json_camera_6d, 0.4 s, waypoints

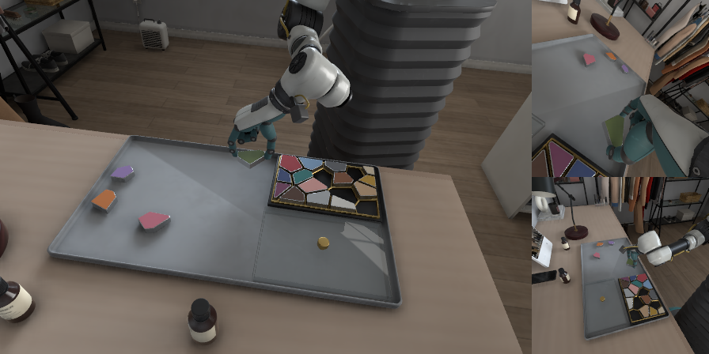R -32 -54 731, -5 71 70, -100 -8 1, 38, tips 15 11 124, 15 83 125, 6 45 63, -10 42 56, -22 42 51. Base. Camera 544, 5 -71 -70
{"arm": {"position": [-0.032, -0.054, 0.731], "rotation": [-0.061, 0.697, -0.714, -0.997, -0.082, 0.005], "gripper": 0.038, "thumb": [0.015, 0.011, 0.124], "index": [0.015, 0.083, 0.125], "middle": [0.006, 0.045, 0.063], "ring": [-0.010, 0.042, 0.056], "little": [-0.022, 0.042, 0.051]}, "base": [0.000, 0.000, 0.000]}

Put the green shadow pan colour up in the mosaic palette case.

{"arm": {"position": [0.008, -0.045, 0.725], "rotation": [0.430, 0.646, -0.630, -0.901, 0.262, -0.347], "gripper": 0.022, "thumb": [0.016, 0.024, 0.123], "index": [0.016, 0.071, 0.124], "middle": [0.006, 0.045, 0.063], "ring": [-0.010, 0.042, 0.057], "little": [-0.022, 0.042, 0.051]}, "base": [0.000, 0.000, 0.000]}
